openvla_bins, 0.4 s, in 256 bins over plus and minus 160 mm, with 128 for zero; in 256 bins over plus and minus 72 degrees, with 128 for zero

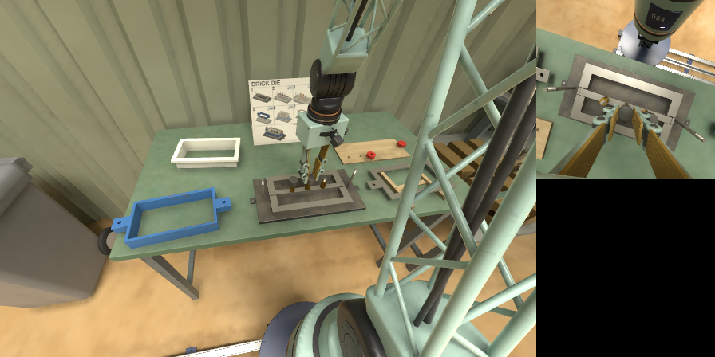R 153 -13 726, 1 67 74, -95 25 -21, 32. Base. Head -11 48. Camera 648, 0 -67 -74

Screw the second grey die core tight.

128 128 128 128 122 122 67 128 128 128 128 128
